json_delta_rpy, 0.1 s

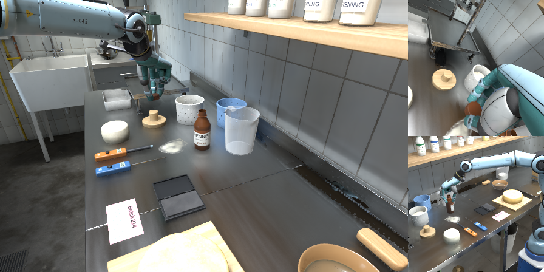R 713 429 200, 3 2 -100, 65 76 4, 23, tips 18 33 148, 29 73 150, 7 75 149, -12 50 67, -26 49 61. Camera 553 -372 479, 35 80 -49, 92 -40 0

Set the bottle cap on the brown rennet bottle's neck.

{"arm": {"position": {"x": 21.6, "y": -14.2, "z": 1.9}, "rotation": {"roll": -0.6, "pitch": -1.2, "yaw": 2.2}, "grip": 0.07}}
